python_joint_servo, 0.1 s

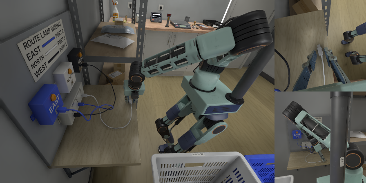R joints -64 52 -64 116 31 44 75, 451 -2 892, 0 -41 -91, -100 -2 0, 30. Torso joints 355. Base. Camera 548 580 1426, -17 -76 -62, -98 16 7
arm.servo_j([-1.112, 0.912, -1.109, 2.021, 0.545, 0.769, 1.312])
arm.gripper.move(0.030)
torso.move(0.355)
base.move(0.000, 0.000, 0.000)

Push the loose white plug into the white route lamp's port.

arm.servo_j([-1.102, 0.922, -1.098, 2.026, 0.562, 0.753, 1.301])
